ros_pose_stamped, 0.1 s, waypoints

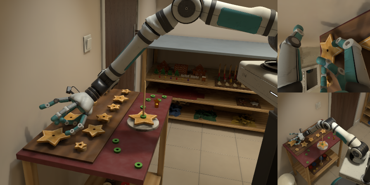R 836 -102 69, 72 43 -54, -68 28 -68, 86, tips 0 -93 146, 46 -15 146, -7 -9 125, -28 39 147, -86 -28 147. Base. Camera 684 790 566, -14 -91 -38, -99 14 4
pose: {position: {x: 0.8359, y: -0.1017, z: 0.0694}, orientation: {x: -0.593, y: 0.648, z: -0.094, w: 0.468}}
gripper: {position: 0.0860}
thumb: {thumb_x: 0.0000, thumb_y: -0.0930, thumb_z: 0.1456}
index: {index_x: 0.0462, index_y: -0.0148, index_z: 0.1465}
middle: {middle_x: -0.0071, middle_y: -0.0093, middle_z: 0.1255}
ring: {ring_x: -0.0283, ring_y: 0.0392, ring_z: 0.1466}
little: {little_x: -0.0855, little_y: -0.0279, little_z: 0.1466}
base: {forward: 0.0000, left: 0.0000, turn_left: 0.000}

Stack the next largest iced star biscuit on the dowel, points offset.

pose: {position: {x: 0.8481, y: -0.0944, z: 0.0585}, orientation: {x: -0.593, y: 0.648, z: -0.094, w: 0.468}}
thumb: {thumb_x: 0.0000, thumb_y: -0.0931, thumb_z: 0.1455}
index: {index_x: 0.0471, index_y: -0.0155, index_z: 0.1461}
middle: {middle_x: -0.0053, middle_y: -0.0076, middle_z: 0.1296}
ring: {ring_x: -0.0284, ring_y: 0.0396, ring_z: 0.1462}
little: {little_x: -0.0855, little_y: -0.0279, little_z: 0.1467}
base: {forward: -0.0001, left: 0.0009, turn_left: 0.000}
